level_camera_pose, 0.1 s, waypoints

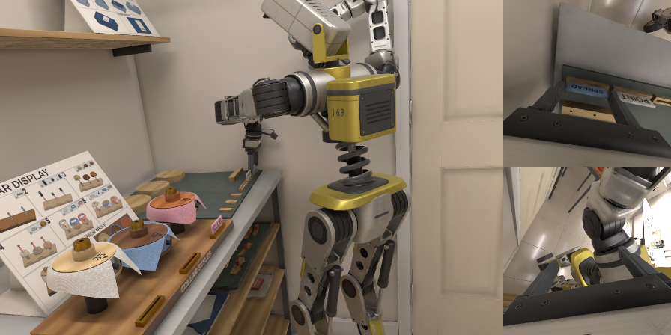R 299 74 1391, 59 64 -49, 20 -70 -68, 110. L -41 424 1616, -13 99 3, -22 0 -98, 82. Base. Camera 467, -3 26 97, 99 11 0
R575519598559564451520430432110 L490606654487599503478500402082 B500500500

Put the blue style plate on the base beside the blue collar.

R575519598559564451520430431110
